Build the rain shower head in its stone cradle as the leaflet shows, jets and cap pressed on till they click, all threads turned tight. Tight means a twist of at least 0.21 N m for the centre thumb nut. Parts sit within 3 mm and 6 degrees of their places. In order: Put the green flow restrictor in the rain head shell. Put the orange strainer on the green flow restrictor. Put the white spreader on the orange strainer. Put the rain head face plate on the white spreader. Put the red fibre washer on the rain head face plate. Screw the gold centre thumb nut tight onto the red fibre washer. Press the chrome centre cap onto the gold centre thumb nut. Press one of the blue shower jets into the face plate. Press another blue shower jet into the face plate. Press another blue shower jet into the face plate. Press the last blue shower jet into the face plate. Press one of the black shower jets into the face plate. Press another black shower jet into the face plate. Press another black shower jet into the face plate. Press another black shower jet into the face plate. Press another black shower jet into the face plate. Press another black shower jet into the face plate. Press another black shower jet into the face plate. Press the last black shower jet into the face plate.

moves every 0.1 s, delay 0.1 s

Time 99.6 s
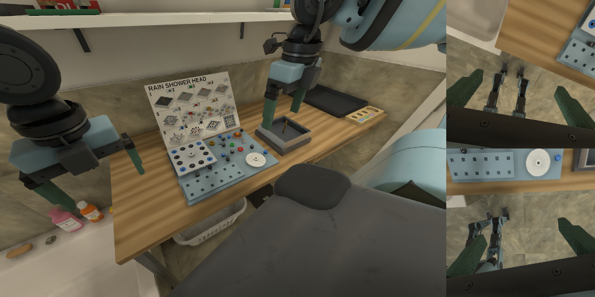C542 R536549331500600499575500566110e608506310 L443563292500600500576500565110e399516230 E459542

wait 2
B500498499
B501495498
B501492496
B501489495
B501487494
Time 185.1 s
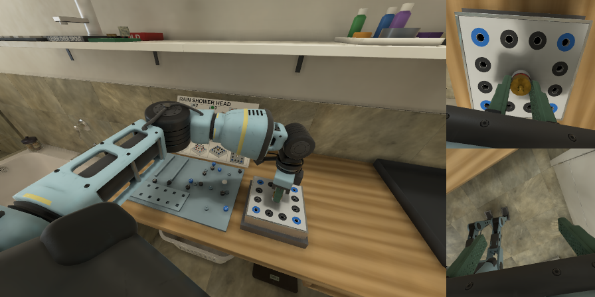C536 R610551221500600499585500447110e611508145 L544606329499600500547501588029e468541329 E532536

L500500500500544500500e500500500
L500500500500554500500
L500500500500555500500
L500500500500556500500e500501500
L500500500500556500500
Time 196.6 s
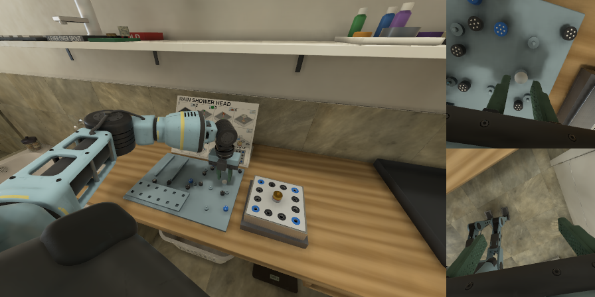C536 R610551221500600499585500447110e611508145 L500618358499600500596501471032e429548333 E532536

hold
L500501500
L501506500
L501512501
L501515501
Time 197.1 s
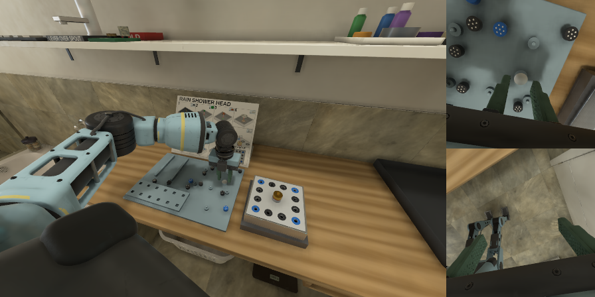C536 R610551221500600499585500447110e611508145 L500619358499600500596501471032e430548333 E532536

L500515501
L500509500
hold
hold
L499500500500500500468
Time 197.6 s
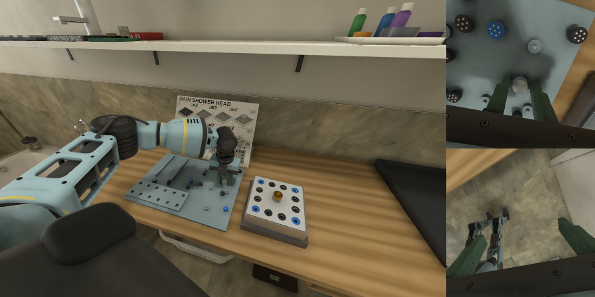C536 R610551221500600499585500447110e611508145 L500624359499600500596501471032e431551333 E532536

hold
hold
hold
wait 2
L500492500
L501484499e500489500
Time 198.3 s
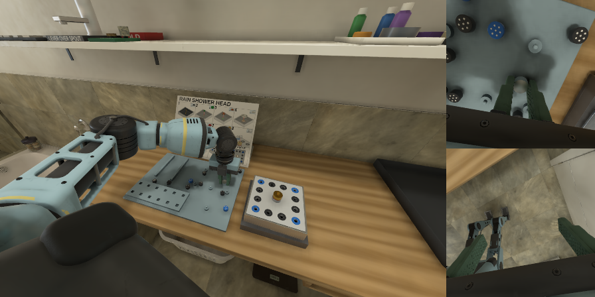C536 R610551221500600499585500447110e611508145 L500624359499600500596501471020e430551333 E532536

L505476497
L510472493
L520472486
L530473480500501500500
L536478476500502500500
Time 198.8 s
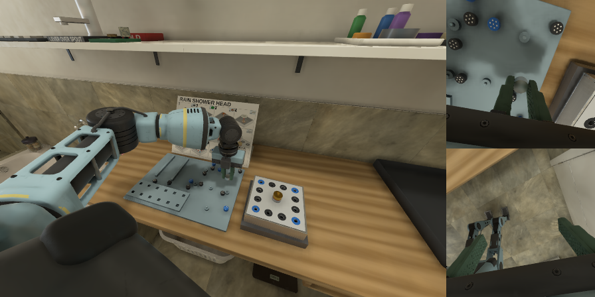C536 R610552221500600499585500447110e612508145 L505613356499600500596501471020e433546334 E532536

L538482473e533490501
L539484473499501500500e534489499
L538484474500502500500
L539484474
L538486474500501500500
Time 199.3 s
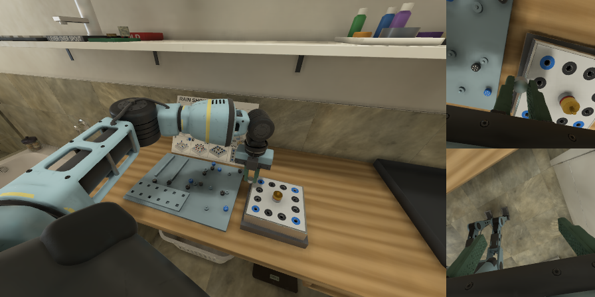C536 R610551221500600499585500447110e611508145 L525602342499600500595501469020e449540333 E532536

L535488475500501500500
L531492478e529494492
L522500485e521498494
L514506491e514502496
L506506496
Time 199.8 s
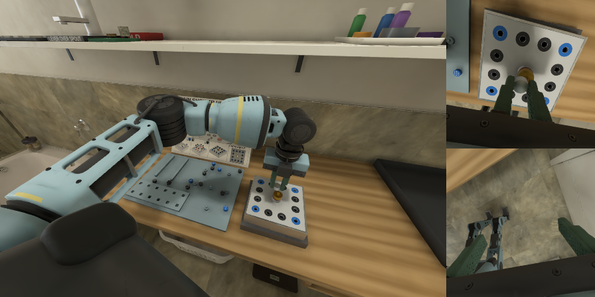C536 R610551221500600499585500447110e611508145 L542597330499600500595501467020e466538330 E532536

L502502499
hold
L500500500
hold
L500502500
L499504501
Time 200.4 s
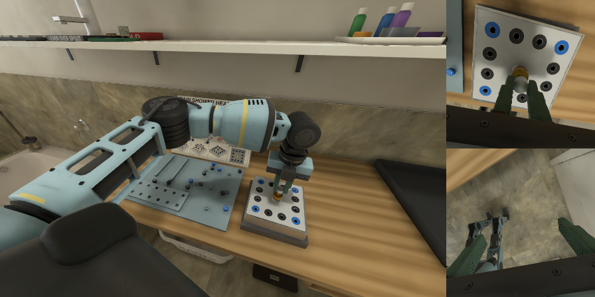C536 R610551221500600499585500447110e611508145 L544598329499600500595501467020e468538329 E532536

L499507501
L499509500
L500510500
L500510500
L500511500
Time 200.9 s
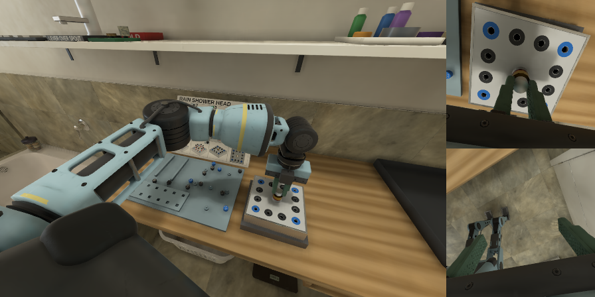C536 R610551221500600500585500447110e611508145 L544602329499600500595501467020e468540329 E532536

L500514500
hold
L500514500
hold
hold
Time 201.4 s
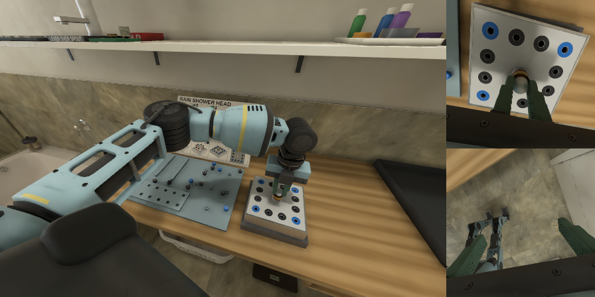C536 R610551221500600499585500447110e612508146 L544602329500600501595501467021e468541330 E532536

L499506500
L499499500
L500498500
hold
hold
hold
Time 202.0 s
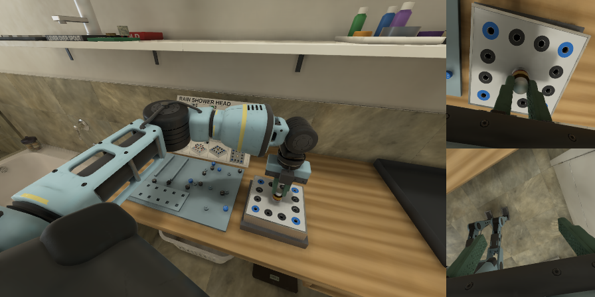C536 R610551221500600499585500447110e611508145 L544602329499600500595501467020e468541329 E532536

L500495500
L500491500
L500492500
hold
hold
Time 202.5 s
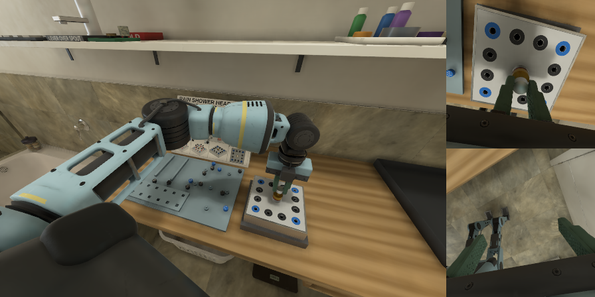C536 R610551221500600499585500447110e611508145 L544599329499600500595501467020e468539329 E532536

L500501500
hold
hold
L499501500
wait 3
L500502500
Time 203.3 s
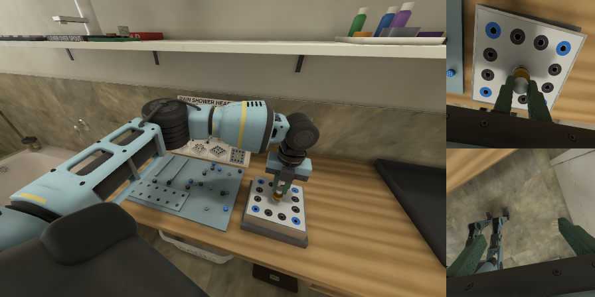C536 R610551221500600499585500447110e611508145 L544599329499600500595501467020e467539329 E532536

L501504500
L501506500
L500508500
L500510500e500502500
L500510500e500502500
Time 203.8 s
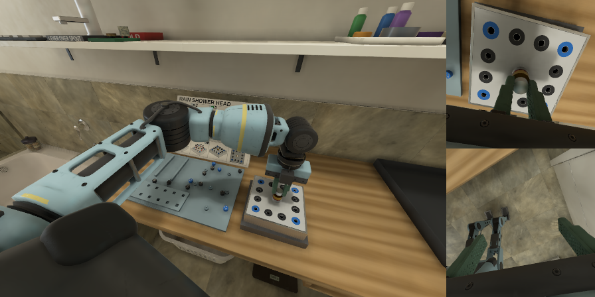C536 R610551221500600499585500447110e611508145 L544602329499600500595501467020e468541329 E532536

L500512500e501504500
L500515500
hold
hold
hold
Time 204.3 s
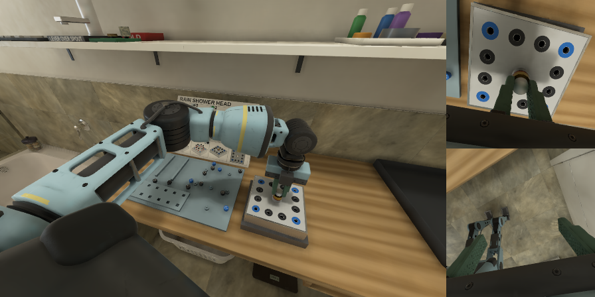C536 R610551221500600499585500447110e612508146 L544603329500600501595501467021e468541330 E532536

L500513500
L500512500
L500507500
L500503500499501500510
L500502500
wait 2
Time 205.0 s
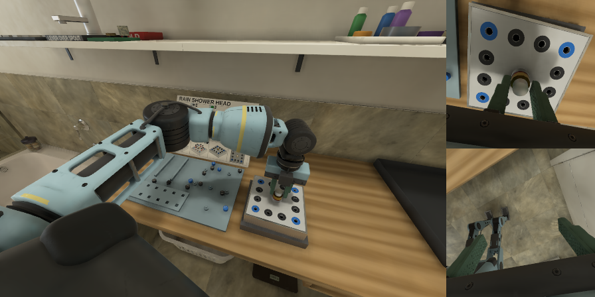C536 R610551221500600499585500447110e611508145 L544603329500600500594500467031e467541329 E532536

L500497500
L500489500
L500481500
L499485499
hold
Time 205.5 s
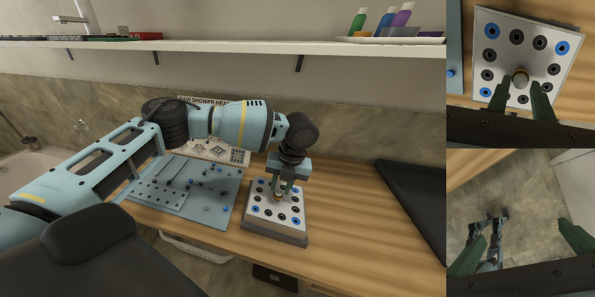C536 R610551221500600499585500447110e611508145 L544598329500600500594500467031e467539329 E532536

L500501500
L501501501500500501469
hold
L500500500500500500500
hold
